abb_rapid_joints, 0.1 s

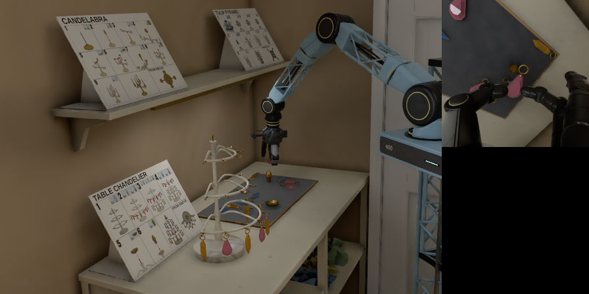R joints 78 57 10 84 -18 35 46, 293 -760 106, -1 -10 -99, -26 -96 10, 22, tips 0 -25 158, 30 105 172, 0 19 160, -30 103 172. Torso joints 652. Base. Camera 1191 1318 788, -29 -92 -26, -95 31 -5
MoveAbsJ [78.3,57.3,9.6,83.6,-18.0,35.4,46.1], vmax, fine, tool0;
g_MoveTo 21.6;
Set_thumb [0.0,-25.5,157.9];
Set_index [30.3,104.5,171.6];
Set_middle [0.0,19.4,159.8];
Set_ring [-30.3,103.3,171.8];
Set_torso [652.2];
Set_base [0.0,0.0,0.0];

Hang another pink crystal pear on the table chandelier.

MoveAbsJ [73.6,50.9,6.0,94.0,-14.1,29.1,57.3], vmax, fine, tool0;
g_MoveTo 7.0;
Set_thumb [0.0,-18.7,154.8];
Set_index [30.3,98.5,174.6];
Set_middle [0.0,9.4,155.5];
Set_ring [-30.3,96.3,175.8];
Set_base [-0.1,0.0,0.0];
